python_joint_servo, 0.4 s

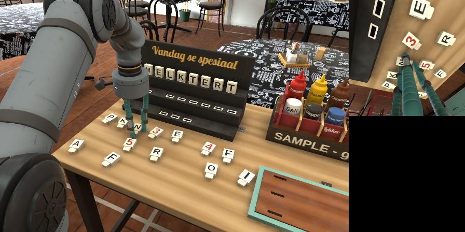R joints 9 -27 57 68 -17 65 20, 660 125 16, -1 0 -100, -35 -94 0, 37. Torso joints 712. Base. Camera 153 -252 511, 74 35 -58, 43 -90 1
arm.servo_j([0.152, -0.470, 0.997, 1.182, -0.302, 1.141, 0.357])
arm.gripper.move(0.037)
torso.move(0.712)
base.move(0.000, 0.000, 0.000)

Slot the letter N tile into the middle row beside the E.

arm.servo_j([0.155, -0.478, 0.965, 1.203, -0.306, 1.154, 0.362])
arm.gripper.move(0.027)
